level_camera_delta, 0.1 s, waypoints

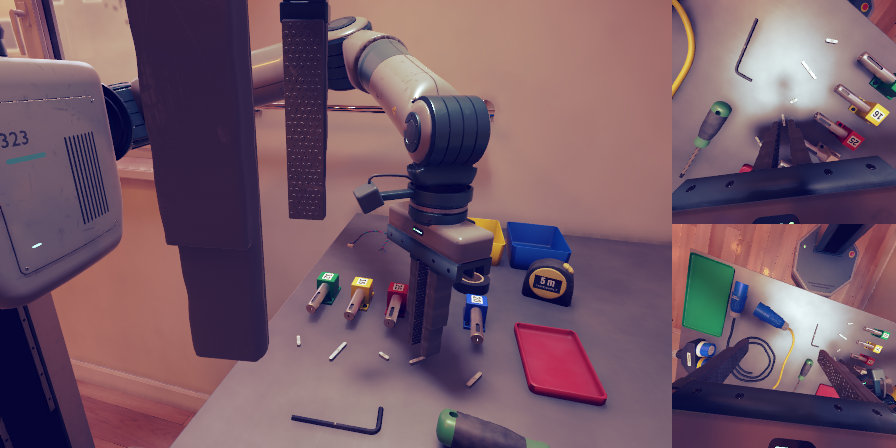R -27 79 182, 0 100 0, 12 0 99, 128. L 114 311 411, 0 100 0, -42 0 91, 16. Camera 345, 0 36 93, 100 -1 0

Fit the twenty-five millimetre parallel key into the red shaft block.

R500500500500500500500 L500510500500502500500
